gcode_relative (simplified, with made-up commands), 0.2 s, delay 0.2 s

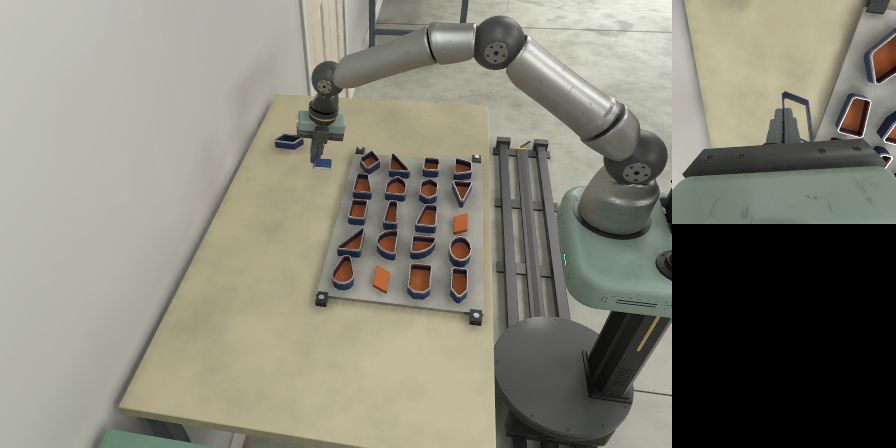R 741 -52 101, 21 1 -98, -95 -25 -21, 1. Base. Camera 441 1004 915, 17 -70 -69, -98 -19 -5

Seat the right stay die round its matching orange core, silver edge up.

G91 G1 X4.3 Y6.1 Z-0.1 A8.4 B-1.0 C0.8 S0.0
